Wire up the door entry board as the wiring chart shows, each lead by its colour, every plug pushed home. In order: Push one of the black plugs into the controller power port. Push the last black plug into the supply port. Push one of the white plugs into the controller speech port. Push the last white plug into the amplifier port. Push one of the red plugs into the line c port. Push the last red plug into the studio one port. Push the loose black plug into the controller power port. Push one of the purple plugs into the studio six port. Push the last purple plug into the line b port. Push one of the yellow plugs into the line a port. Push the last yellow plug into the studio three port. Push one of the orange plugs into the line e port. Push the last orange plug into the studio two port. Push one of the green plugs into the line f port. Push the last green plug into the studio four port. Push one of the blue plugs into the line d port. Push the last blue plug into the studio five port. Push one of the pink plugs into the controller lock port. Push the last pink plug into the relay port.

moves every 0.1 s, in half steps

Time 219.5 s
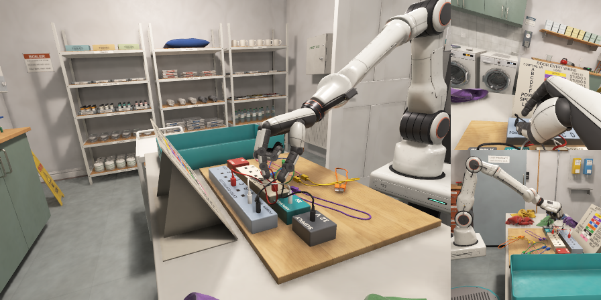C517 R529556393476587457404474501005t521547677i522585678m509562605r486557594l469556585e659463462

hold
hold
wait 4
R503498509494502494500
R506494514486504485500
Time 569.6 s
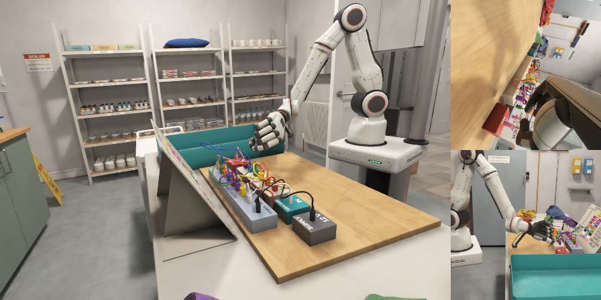C517 R521565485410540484518502402006t524547655i525587657m509562605r486557594l469556584e629449526

R506498479536476519500
R507496477538474520500
R506494479539472522500
R506494479540470525500
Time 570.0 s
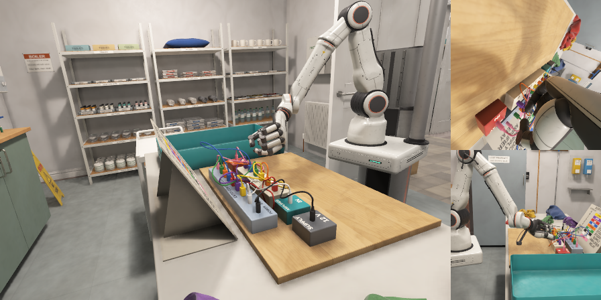C517 R522564479407529476534536413006t524547655i525587657m509562605r486557594l469556584e633448524

R507496477540472525500
R507494477539472524500
R508494480539472524500
R508494480539470524500
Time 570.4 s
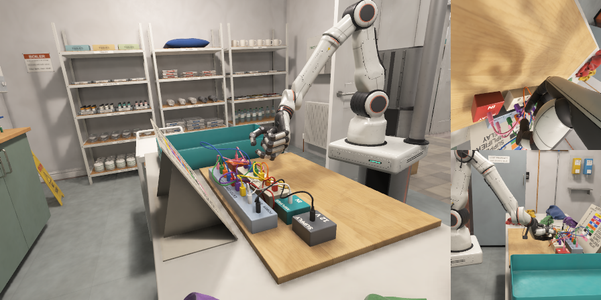C517 R524563474409520463540567437006t524547655i525587657m509562605r486557594l469556584e637447523

R508494480539470524500
R508494480538472526500
R508492480536472526500
R508492480536470526500
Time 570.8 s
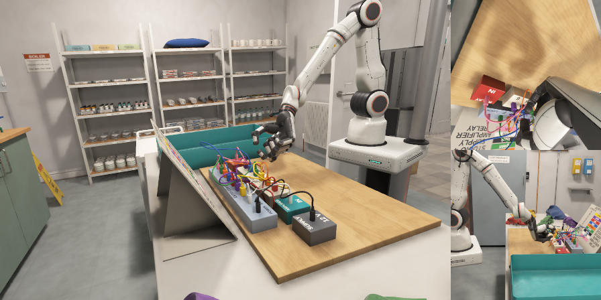C517 R526561468416514448535589469006t524547655i525587657m509562605r486557594l469556584e641446522

R506492479536470526500
R508490480537470528500
R508490480537470528500
R508490480535470528500
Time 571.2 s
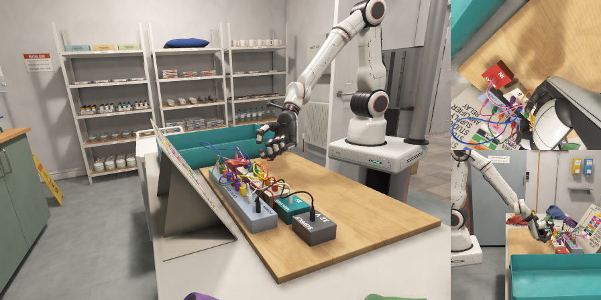C517 R528559463427514433517598502006t524547655i525587657m509562605r486557594l469556584e644446521

R508488480534470527500
R509488478535470528500
R509488478535470528500
R509488478535470528500
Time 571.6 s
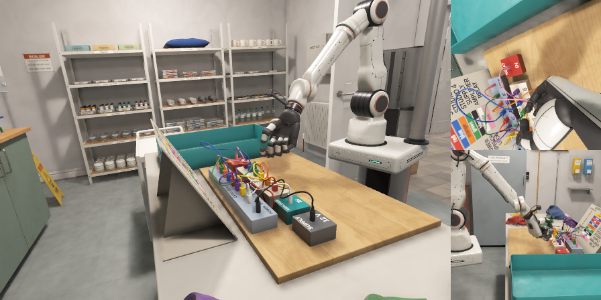C517 R531557457441520422492595530006t524547655i525587657m509562605r486557594l469556584e647445521

R511486478535470528500
R513486477535470528500
R513486477535470528500
R511486478534472527500
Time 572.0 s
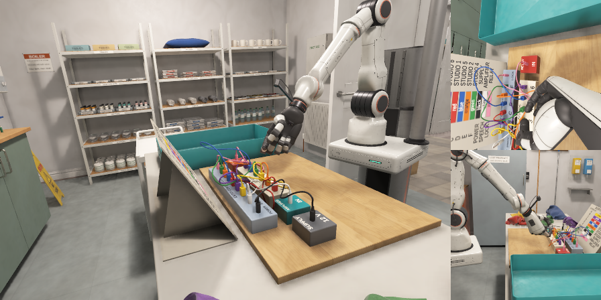C517 R534555451455532416463579550006t524547655i525587657m509562605r486557594l469556584e650445522

R507488483523480520500
R505492491512488510500
R504494495508492507500
R504494495506494506500
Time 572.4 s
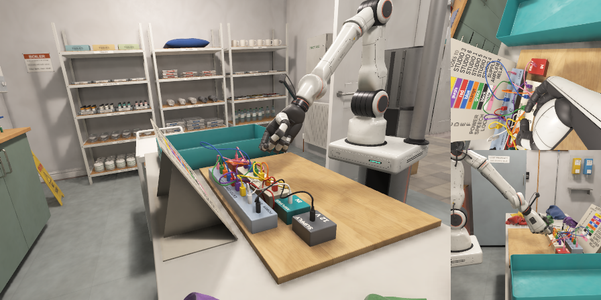C517 R535554449460537416451569554006t524547655i525587657m509562605r486557594l469556584e651445522

R506494495506494506500
R506496495508492507500
R504496495508492507500
R504496495509494505500
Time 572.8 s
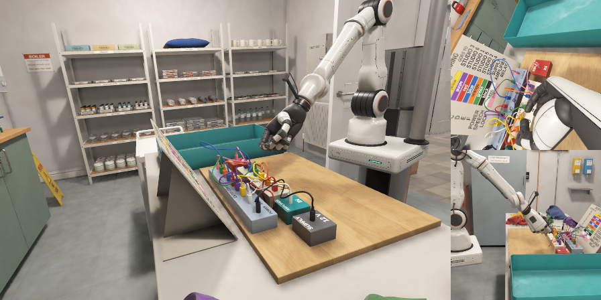C517 R536554448463541416445563555006t524547655i525587657m509562605r486557594l469556584e651445522

R506494494514490509500
R513490485528478517500
R518484476539470524500
R519482472542468526500
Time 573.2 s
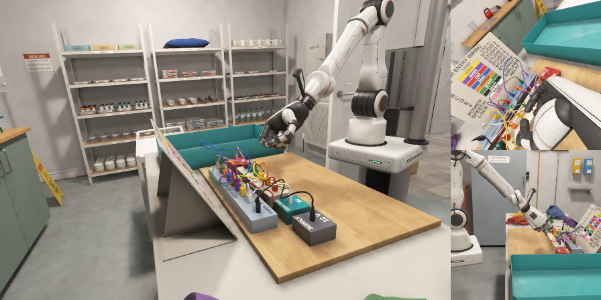C517 R540553444471554421427541555006t524547655i525587657m509562605r486557594l469556584e653445523

R521484473540468525500
R521486473540466527500
R523486474542466527500
R523486472542466526500
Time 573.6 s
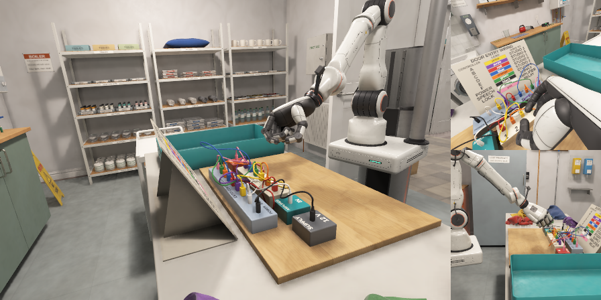C517 R544551440476570433411512545006t524547655i525587657m509562605r486557594l469556584e655445524

R525486472542466526500
R525486472540468525500
R525488472541468523500
R527490473543466524500
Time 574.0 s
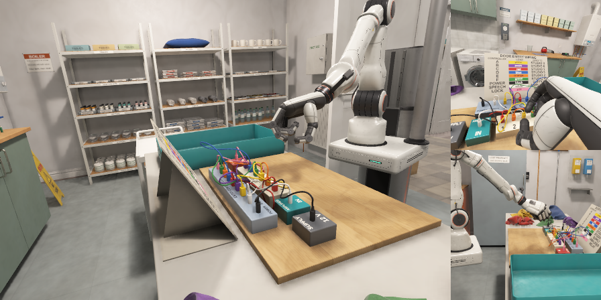C517 R550549434475586457403479515006t524547655i525587657m509562605r486557594l469556584e656445524

R529490473543466524500
R529492473541468523500
R529494473541470523500
R529494473543468524500
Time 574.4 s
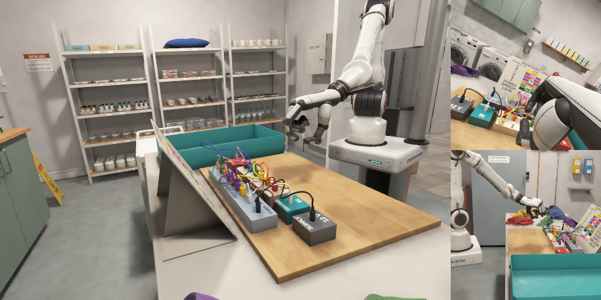C517 R556548429465592480409462482006t524547655i525587657m509562605r486557594l469556584e656445523

R529494473544468522500
R530496476544470522500
R531498474543468524500
R533498475544468522500
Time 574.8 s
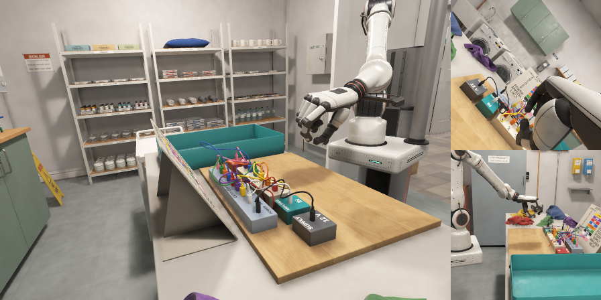C517 R562547425451587502426459447006t524547655i525587657m509562605r486557594l469556584e655445521

R532498478544472522500
R532500478545472522500
R530502478545472522500
R529500480544472522500
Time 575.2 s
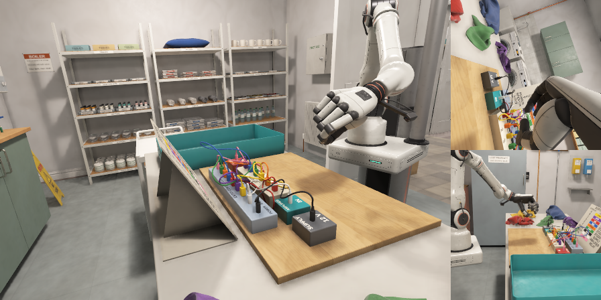C517 R568547420434572518447471420006t524547655i525587657m509562605r486557594l469556584e654445517

R529500482540474521500
R527500485536476519500
R522500488531482516500
R515500492522488511500
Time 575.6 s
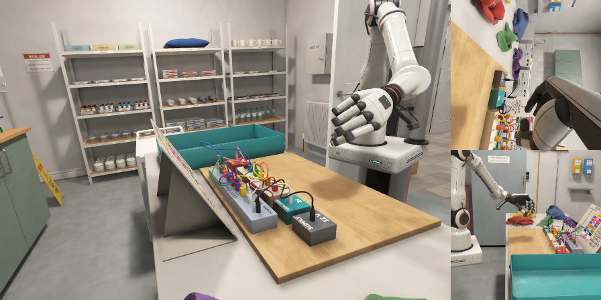C517 R573546417421556524464488408006t524547655i525587657m509562605r486557594l469556584e653446513

R508498494513492506500
hold
hold
hold
hold
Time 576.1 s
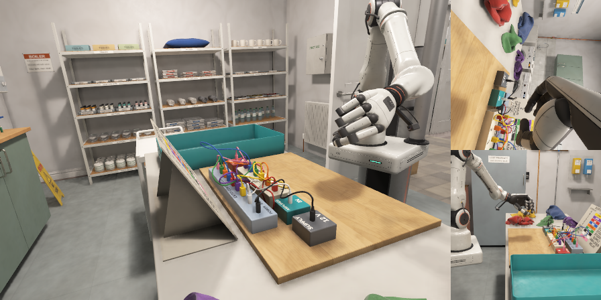C517 R573546416419554524466491406006t524547655i525587657m509562605r486557594l469556584e653446512

hold
R499500504
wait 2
Rt500498500i500501500
Rt500493500i499507500
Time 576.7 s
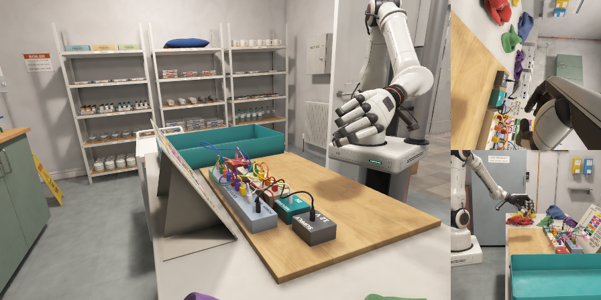C517 R573546416419554524466491406006t524547655i525587657m509562605r486557594l469556584e653446512

Rt499487501i498512499
Rt498485505i497515505
Rt496485513i497516515
Rt498488518i498512518
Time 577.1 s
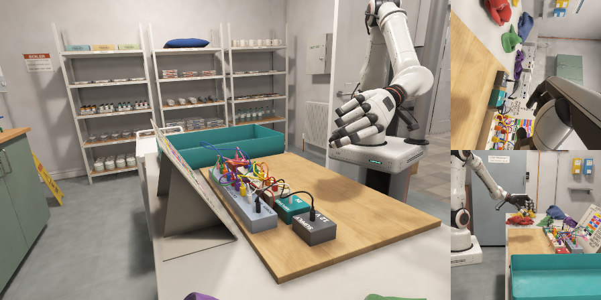C517 R573546416419554524466491406037t521527665i521608669m509562606r486557594l469556584e653446512

Rt500493513
Rt501497506i500502504
Rt500496502
Rt500498500
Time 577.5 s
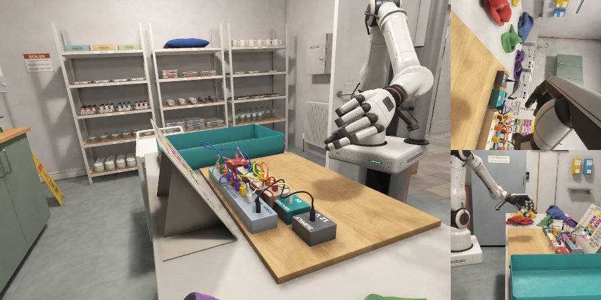C517 R573546416419554524466491406044t521521675i521612676m509562606r486557594l469556584e653446512

Rt500502499
Rt500501500
hold
hold
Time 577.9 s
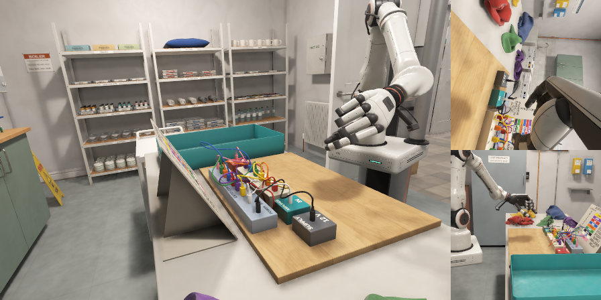C517 R573546416419554524466491406044t521521675i521612676m509562606r486557594l469556584e653446512

hold
hold
hold
hold
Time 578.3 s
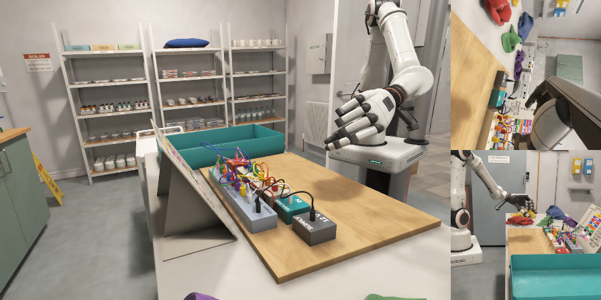C517 R573546416419554524466491406045t521521675i521612676m509562606r486557594l469556584e653446512

done
